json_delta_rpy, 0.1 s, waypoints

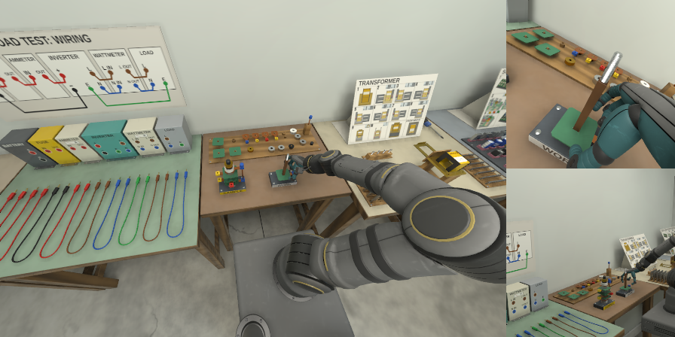R 398 -63 60, 1 39 -92, 100 -2 1, 37, tips 13 5 96, 13 73 97, 5 36 62. Base. Head -10 52. Camera 13 145 613, 61 -11 -79, -17 -99 0

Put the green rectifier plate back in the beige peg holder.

{"arm": {"position": {"x": -0.6, "y": 0.4, "z": -0.1}, "rotation": {"roll": 0.2, "pitch": 0.1, "yaw": 0.1}, "grip": 0.49, "thumb": {"thumb_x": -0.1, "thumb_y": -2.2, "thumb_z": 0.8}, "index": {"index_x": 0.1, "index_y": 1.5, "index_z": 0.9}, "middle": {"middle_x": 0.0, "middle_y": 0.0, "middle_z": 0.9}}, "base": {"forward": -0.2, "left": -0.1, "turn_left": 0.0}}
